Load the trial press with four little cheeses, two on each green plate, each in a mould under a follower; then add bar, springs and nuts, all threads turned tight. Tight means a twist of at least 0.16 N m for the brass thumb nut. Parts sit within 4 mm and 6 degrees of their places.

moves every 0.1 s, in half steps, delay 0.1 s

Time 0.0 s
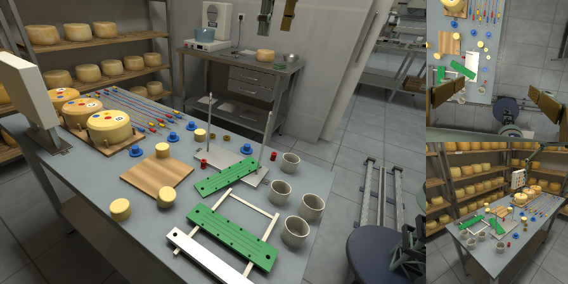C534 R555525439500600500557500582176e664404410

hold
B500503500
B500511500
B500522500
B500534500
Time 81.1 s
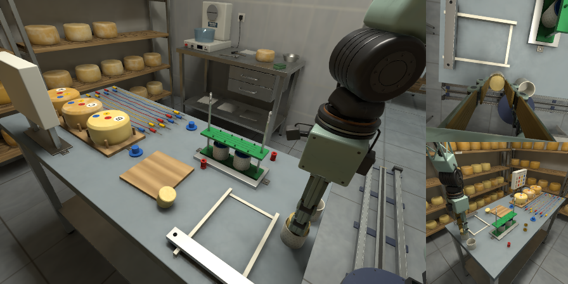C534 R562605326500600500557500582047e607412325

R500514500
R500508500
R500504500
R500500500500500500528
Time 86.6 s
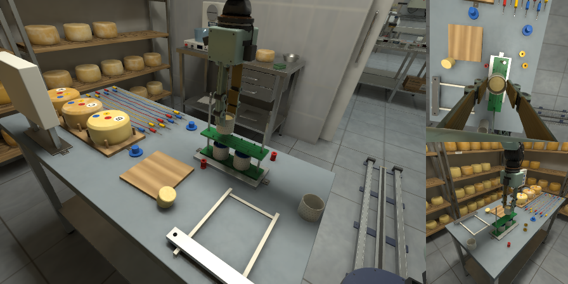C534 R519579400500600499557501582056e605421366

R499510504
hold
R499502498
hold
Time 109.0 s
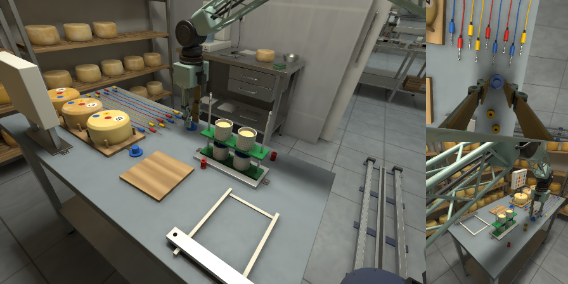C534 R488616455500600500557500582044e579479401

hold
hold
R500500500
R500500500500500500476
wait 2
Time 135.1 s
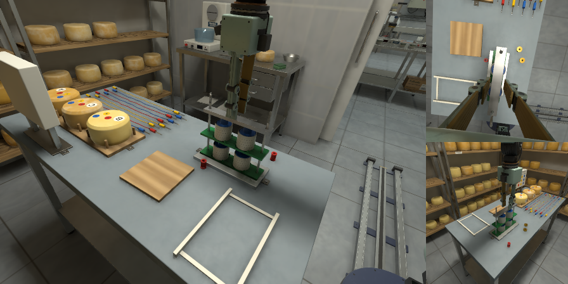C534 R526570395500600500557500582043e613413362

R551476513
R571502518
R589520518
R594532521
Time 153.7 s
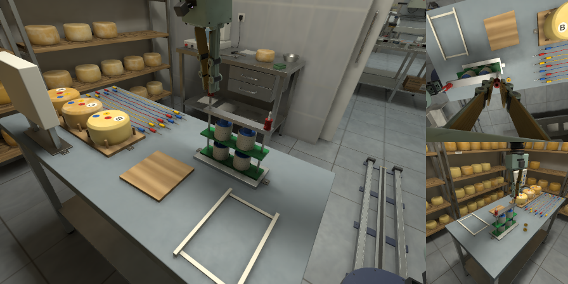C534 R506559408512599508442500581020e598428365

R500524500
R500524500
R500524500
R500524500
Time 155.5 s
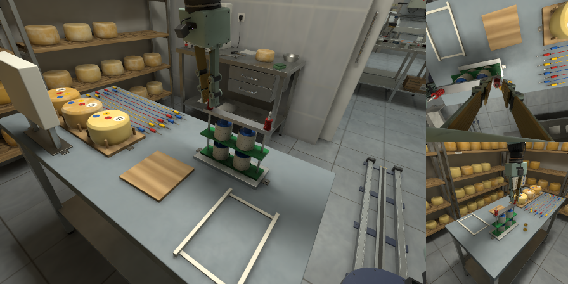C534 R506568408512599508442500581031e595431365

R522454519499500502516
R540458535497500503500
R553474546497502503500
R554508554497502503500
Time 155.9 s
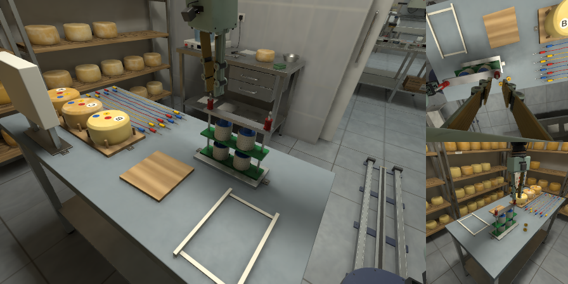C534 R510560412510599507442500581039e601425367

R540538556497500505500
R517572549497500503500
R499590542497500503500
R484602535497500505500
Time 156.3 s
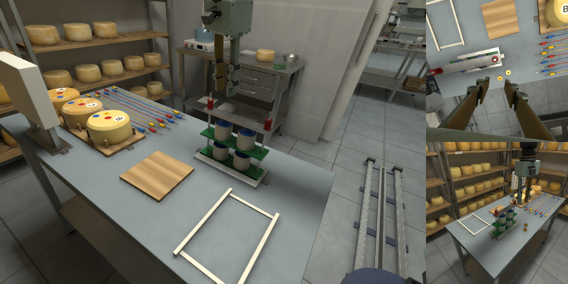C534 R518569424506600504442500582047e604427377

R482604534
R480606534500500506500
R478608533498500507500
R481602532498500507500
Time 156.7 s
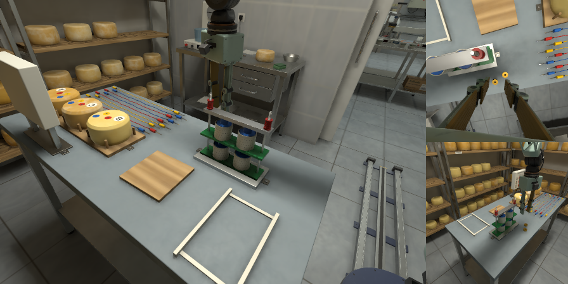C534 R514591431504600501442501582047e595440386

R481594530500500508500
R485580523
R491558515502500506500
R494534508
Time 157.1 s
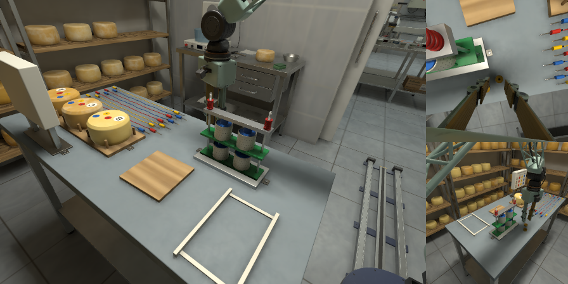C534 R511609436501600500442501582047e590451392

R497516503
R498502499
hold
hold
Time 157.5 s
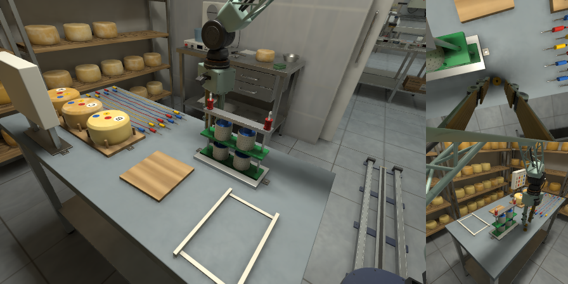C534 R511613437500600500442500582047e589452392

hold
R500500500
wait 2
R500504500
R500510500
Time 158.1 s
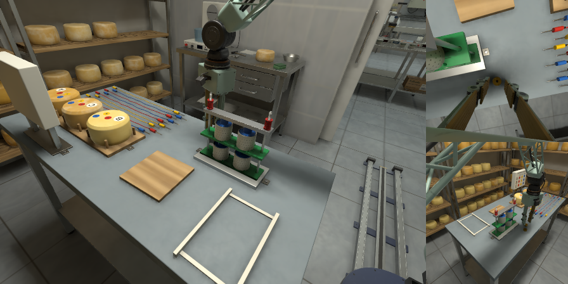C534 R511613437500600500442500582047e590452392

R500518500
R500524500
R500526500
R500524500
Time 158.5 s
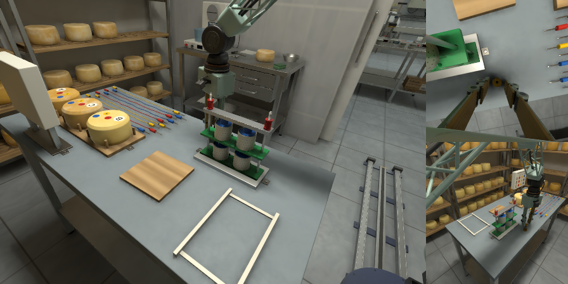C534 R511617437500600500442500582047e588455393

R500518500
R500510500
R500504500
hold
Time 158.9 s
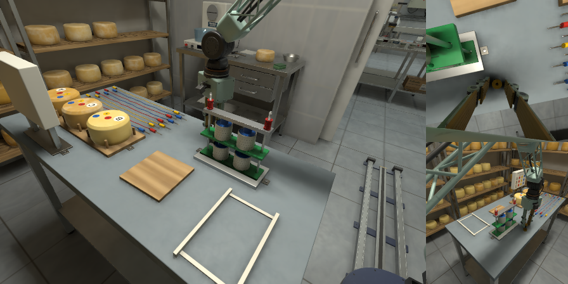C534 R511620437500600500442500582047e587457393

R500500500500500500476
hold
hold
hold
hold
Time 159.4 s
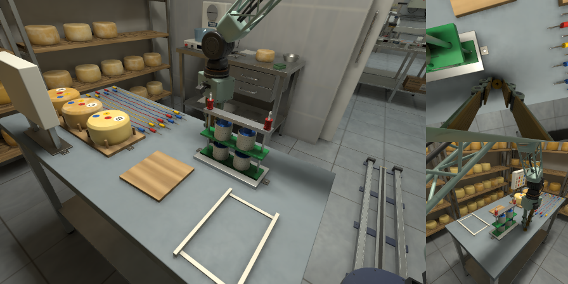C534 R511620437500600500442500582029e587457393

hold
R500500500500500500493
R500500500500500500504
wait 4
R500492500
R500484500
R500462500500496500500
R500444500500492500500
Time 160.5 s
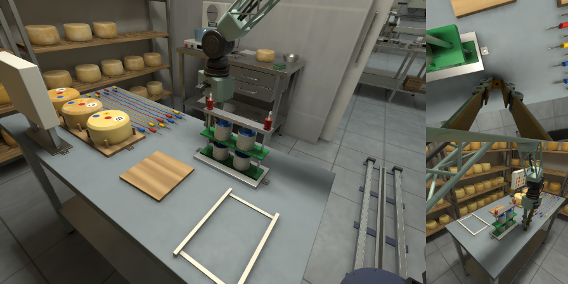C534 R511618437500600500442500582029e588456393

R499420498499484498500
R498406501499476498500
R500396500498470499500
R500392500498468499500
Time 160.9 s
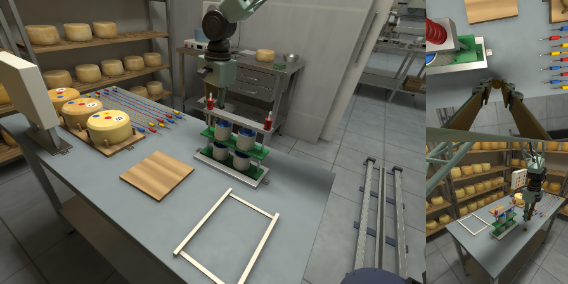C534 R510601437500600501431499573029e594444389

R500392500499468498500
R500392500499468498500
R499392498499466498500
R500398492499466498500
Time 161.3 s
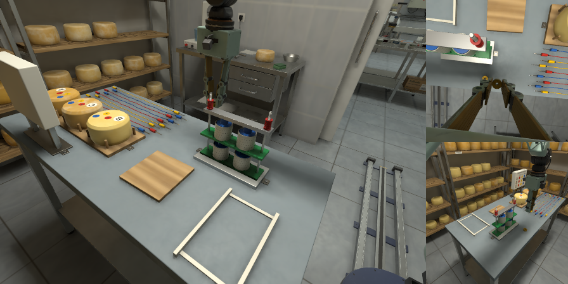C534 R511581437499600500418499557029e600436386

R495412474499468498500
R494428452500468500500
R489448428500466500500
R487462412499466498500
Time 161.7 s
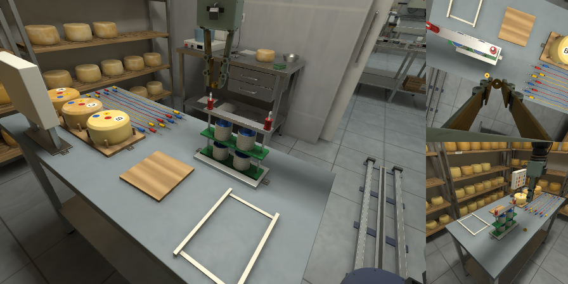C534 R510560430499600501405499533029e606425378

R486476408499470498500
R486484417498474499500
R492494438498482499500
R494502462496488499500
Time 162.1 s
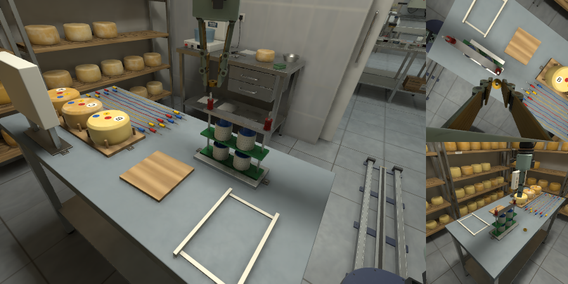C534 R507555412499600501401499512029e606421368

R497506482
R498506494
R498506501
hold
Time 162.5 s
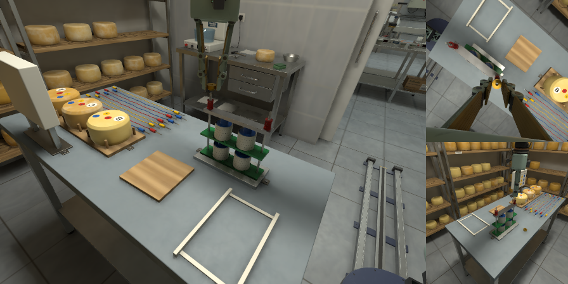C534 R507556408500600500400500508029e605421367

hold
hold
hold
R500502500
R500504500
